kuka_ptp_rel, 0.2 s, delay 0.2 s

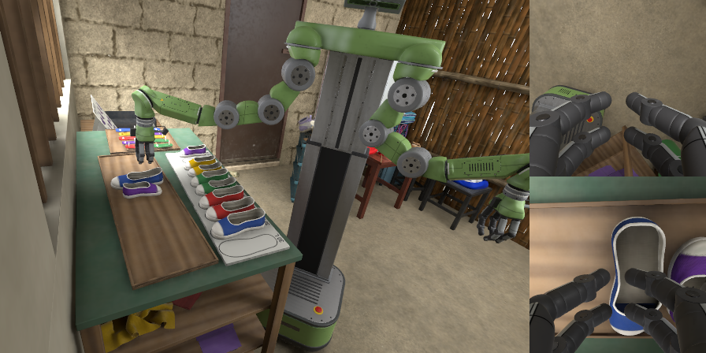R joints 64 30 35 37 138 121 21, 330 -713 885, 2 -5 -100, 60 80 -3, 12, tips 19 -14 147, 18 14 147, -18 14 146, -18 -14 146. L joints 72 -23 80 59 113 156 -123, 200 563 930, 0 1 -100, 96 27 0, 12, tips 18 15 147, 18 -14 147, -18 -14 147, -18 14 147. Torso joints 710. Base. Camera 1200 86 1420, -85 -27 -44, -36 92 13

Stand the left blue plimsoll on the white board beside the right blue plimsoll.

R: PTP_REL {A1 -0.01, A2 0.80, A3 -2.12, A4 -0.18, A5 1.30, A6 -2.28, A7 1.31}
R: GRIP(12.3)
L: PTP_REL {A1 -0.03, A2 -0.05, A3 0.04, A4 0.02, A5 -0.03, A6 0.02, A7 0.01}
L: GRIP(12.8)
